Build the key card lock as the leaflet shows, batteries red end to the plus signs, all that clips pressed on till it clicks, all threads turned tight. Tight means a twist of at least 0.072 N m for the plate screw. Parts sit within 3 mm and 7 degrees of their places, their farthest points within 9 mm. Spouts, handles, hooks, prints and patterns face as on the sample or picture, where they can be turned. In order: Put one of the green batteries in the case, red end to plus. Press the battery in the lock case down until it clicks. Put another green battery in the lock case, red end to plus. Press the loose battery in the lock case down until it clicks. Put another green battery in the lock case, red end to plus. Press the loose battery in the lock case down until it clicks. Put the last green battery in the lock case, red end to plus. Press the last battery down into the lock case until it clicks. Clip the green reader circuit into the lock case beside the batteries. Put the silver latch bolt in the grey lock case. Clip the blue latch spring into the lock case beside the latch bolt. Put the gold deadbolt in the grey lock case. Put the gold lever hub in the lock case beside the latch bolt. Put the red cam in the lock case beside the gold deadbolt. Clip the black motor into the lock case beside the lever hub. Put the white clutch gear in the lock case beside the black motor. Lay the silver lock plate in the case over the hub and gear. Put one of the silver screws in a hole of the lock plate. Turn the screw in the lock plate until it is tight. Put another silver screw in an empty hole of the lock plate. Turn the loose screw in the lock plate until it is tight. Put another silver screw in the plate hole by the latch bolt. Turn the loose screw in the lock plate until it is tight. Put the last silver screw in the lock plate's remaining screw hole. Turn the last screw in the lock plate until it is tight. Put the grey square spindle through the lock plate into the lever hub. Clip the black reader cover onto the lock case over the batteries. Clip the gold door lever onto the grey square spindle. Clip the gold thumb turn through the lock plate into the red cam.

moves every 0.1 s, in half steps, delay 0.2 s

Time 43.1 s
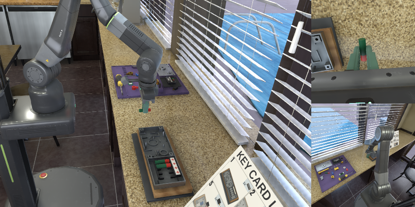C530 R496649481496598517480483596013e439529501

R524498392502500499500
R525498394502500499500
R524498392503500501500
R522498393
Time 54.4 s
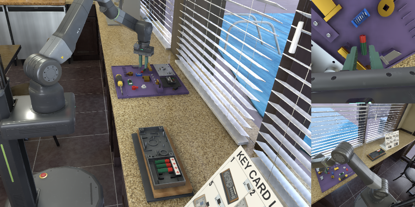C530 R489658624500600500408500539024e431544577

R499508498
R500518500
R498524501
R497524499
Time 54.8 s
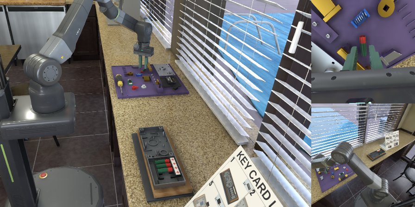C530 R489659624500600500408500539024e431544577

R498520496
R499514498
hold
R499500498
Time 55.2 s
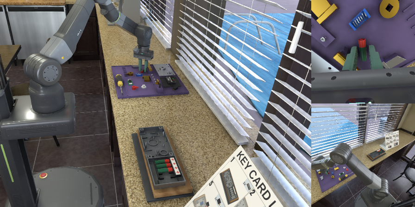C530 R489665624500600500408500539024e432547579

hold
hold
R498498496500500500476
hold
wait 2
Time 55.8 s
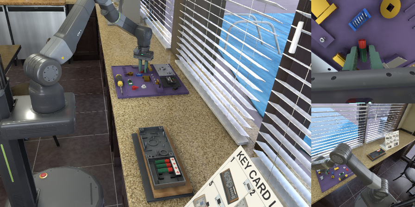C530 R489665624500600500408500539018e432547579

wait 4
R499482498
R499464498500502500500
R500450491500512500500
R500446479499524498500
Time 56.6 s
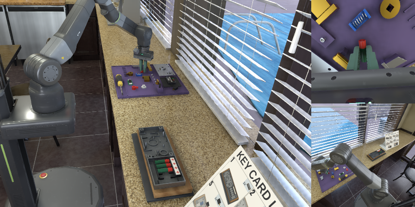C530 R489663624500600500408500539013e432546578

R503450460499532498500
R506458443499536498500
R506472431499538498500
R507482428499538498500
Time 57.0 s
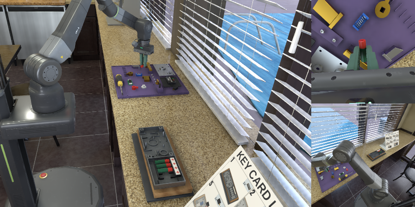C530 R489653620501600499415501553013e429541574

R508492426497538499500
R507496424497538499500
R507498424499538498500
R505498425497538499500
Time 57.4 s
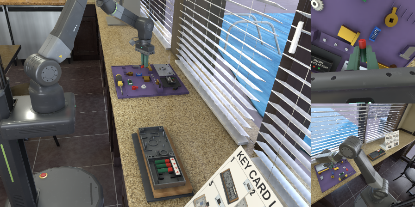C530 R492649603501600498436502577013e429534563

R507498424497538499500
R507498424496538497500
R507498424496538497500
R505498425497538499500
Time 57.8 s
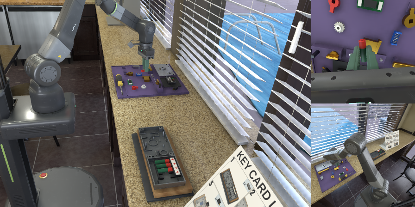C530 R493649587501600496461504592013e430531556

R505498425498538501500
R505498425497538499500
R505498425497538499500
R505498425497536499500
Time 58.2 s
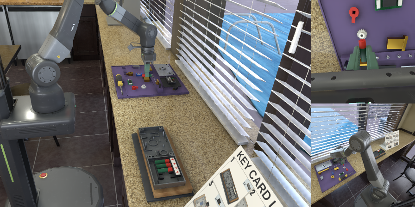C530 R495649571500600494488506599013e431529549

R508498426497538499500
R505498425497538499500
R505498425496538502500
R506498426496538502500
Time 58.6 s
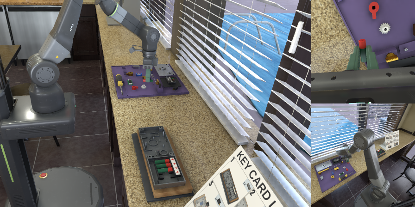C530 R497649555499600493517508598013e432527542

R506500426498538501500
R503498426497538499500
R503498426497538499500
R506498426498536501500
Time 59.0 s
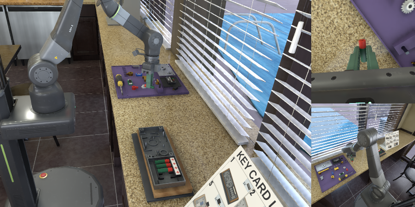C530 R499649539495600492544509589013e435527535

R506500426496536502500
R504498427496538502500
R504498427498538501500
R506498426498538501500
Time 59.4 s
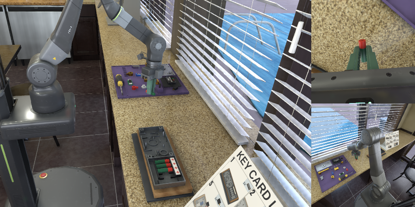C530 R500649523492599492567511573013e438528528

R506498426498538501500
R505498429499538503500
R505500429499538503500
R505500429498538501500
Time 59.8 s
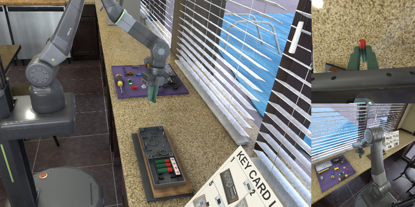C530 R502649507489599494585513551013e441529520

R504498427496538502500
R504498427497538504500
R505498429499538503500
R505498429500538500500
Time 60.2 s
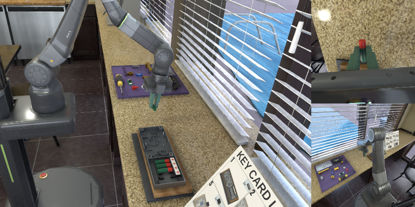C530 R504649491486599496596515524013e445532512

R505498429498538501500
R505498429499538503500
R506498431499538503500
R506500431501538502500
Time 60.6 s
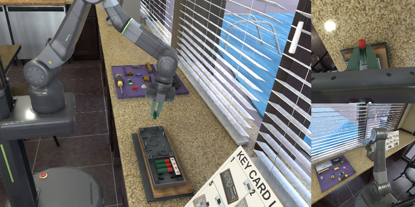C530 R505649476484599501599516496013e448535503

R506498431501536502500
R505498429499536503500
R506498431498538501500
R506498435500536500500
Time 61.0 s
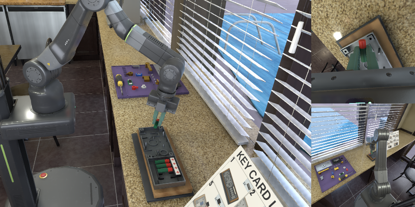C530 R507649460483598506593518469013e451540494

R502498461500522500500
R500498487
hold
R497498504500500500500
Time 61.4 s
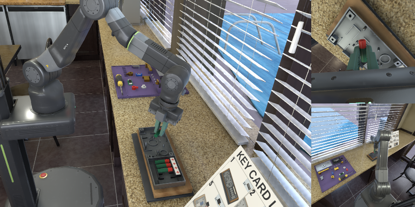C530 R509649449484598510585519450013e453543488

R498498496500502500500
R501498472501516502500
R505498445501530502500
R508500430503538501500
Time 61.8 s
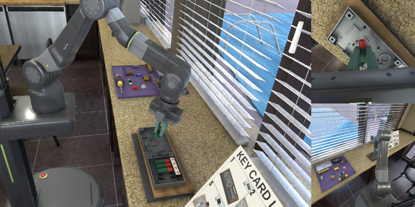C530 R509649448483598510583519448013e453544486

R507498428501538502500
R506498431501538502500
R506498431500538500500
R508498430500538500500
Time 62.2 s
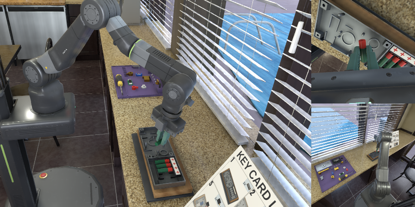C530 R511649433485598516566522428013e456551476

R508498430503538501500
R506500431503538501500
R507504433500536500500
R507506442500532500500
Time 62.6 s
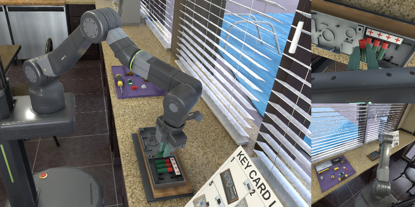C530 R513649418490597521542523412013e457561465

R505510454502526499500
R502514474500516500500
R500516491500508500500
R498510501
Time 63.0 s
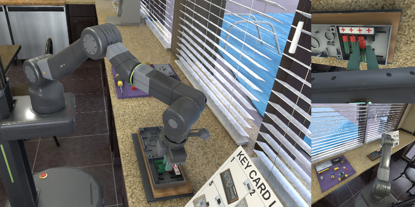C530 R515651406494597524522524406013e458569458

hold
hold
hold
hold
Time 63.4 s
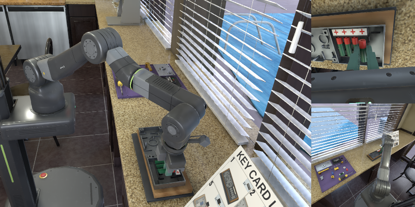C530 R515653405495597524520524405013e458570458

hold
R497496504
R497498506
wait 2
R498496501
hold
